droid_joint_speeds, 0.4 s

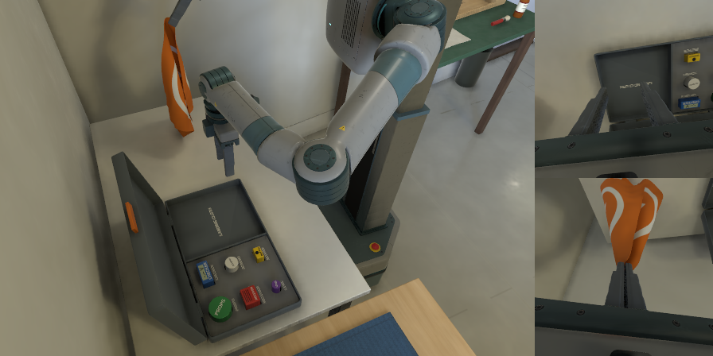R joints 118 41 -104 134 -106 89 -72, 566 -201 450, 56 -15 -81, 26 97 0, 2. L joints 73 39 -82 115 76 -93 79, 531 164 206, 0 0 -100, -7 100 0, 59. Torso joints 803. Base. Camera 680 922 1005, -22 -63 -75, -94 33 1

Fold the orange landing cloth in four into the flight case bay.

[0.00, 0.00, 0.01, 0.00, 0.02, 0.00, -0.02, 1.00, 0.00, 0.00, 0.00, 0.00, 0.00, 0.00, 0.00, 0.54, 0.000, 0.000, 0.000, 0.000]
